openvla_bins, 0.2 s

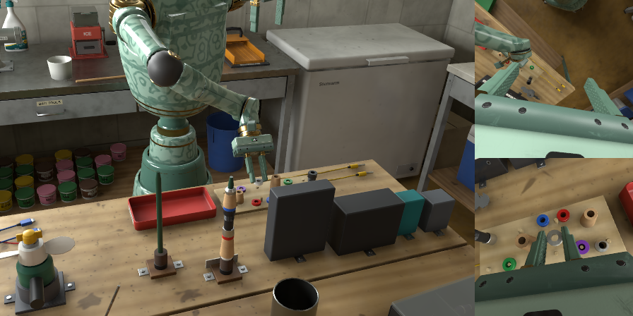R 60 57 1441, 17 96 -22, -96 10 -28, 25. L 86 -392 1472, -5 86 50, 63 -36 69, 110. Base. Camera 827, 5 -86 -50

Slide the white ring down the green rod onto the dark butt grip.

116 115 100 127 137 133 0 128 128 128 128 128 128 255 128 128 128
